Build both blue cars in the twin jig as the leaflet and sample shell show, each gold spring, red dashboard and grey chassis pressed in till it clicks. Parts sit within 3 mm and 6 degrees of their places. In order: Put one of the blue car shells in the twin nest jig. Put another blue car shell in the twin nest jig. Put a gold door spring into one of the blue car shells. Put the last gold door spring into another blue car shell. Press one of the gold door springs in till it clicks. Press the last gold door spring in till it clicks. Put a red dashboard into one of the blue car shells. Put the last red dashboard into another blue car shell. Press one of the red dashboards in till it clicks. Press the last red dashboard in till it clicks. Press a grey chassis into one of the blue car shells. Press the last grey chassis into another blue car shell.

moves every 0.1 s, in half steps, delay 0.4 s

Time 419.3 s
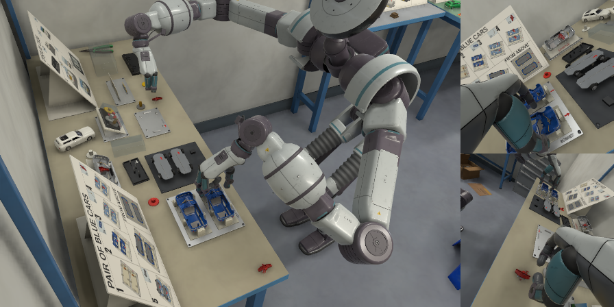C544 R431735582498600505527505404006t524539633i527578635m509554593e501687678 L503736447501600501589499545042t522485653i521399655m509446593e611732399

L510500483
L508500483
L508500483
L508500483
Le513492494
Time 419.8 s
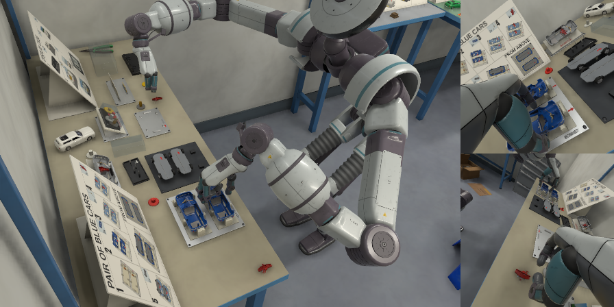C544 R431735582498600505527505404006t524539633i527578635m509554593e501687678 L504739443501600501589499545042t522485653i521399655m509446593e616732398

hold
L500500500498500500500
R500502500
hold
Lt500497500i500501500
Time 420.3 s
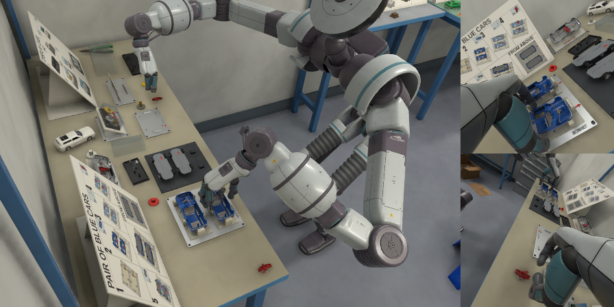C544 R431735582498600505527505404006t524539633i527578635m509554593e501687678 L506739439501600501589499545042t522485653i521399655m509446593e620730397

Lt500494500i500505500
Lt500494500i501508500
Lt500495500i500505500
Lt500496500i501505500
Li500504500
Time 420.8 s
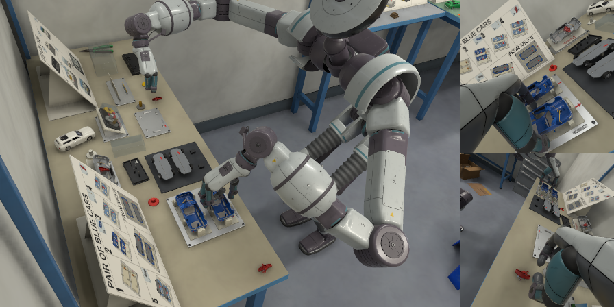C544 R431736582498600505527505404006t524539633i527578635m509554593e501687678 L506739439501600500589500545042t522485653i521399655m509446593e620730397

Lt500501500i500503500
Lt500499500i500504499m500500498
Lt500496499i500505499m500500497
Lm500500496
Lm500500497
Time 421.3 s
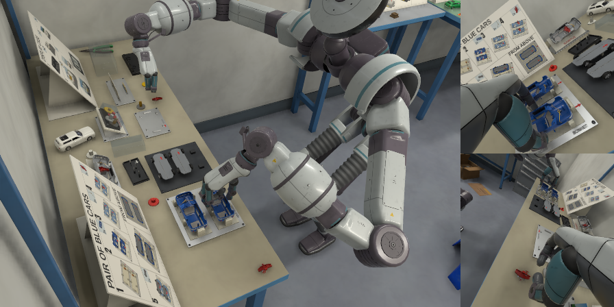C544 R431736582498600505527505404006t524539633i527578635m509554593e501687678 L506739439501600500589500545032t521479653i522406655m509446593e620730397

Lt500497500m500500497
hold
Li500503500
Lt500499500i500501500m500500501
Lt500500499i500499500
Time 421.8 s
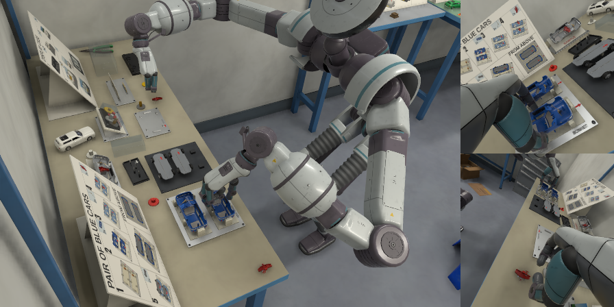C544 R431736582498600505527505404006t524539633i527578635m509554593e501687678 L506739439501600500589500545032t522479653i522408655m509446589e620730397

Lt500501500
Lt500501500i500499500
Lt500502500i500499500
Lt500503500i500497500
Lt500504500i500496500
Lt500502500i500495500m500500501
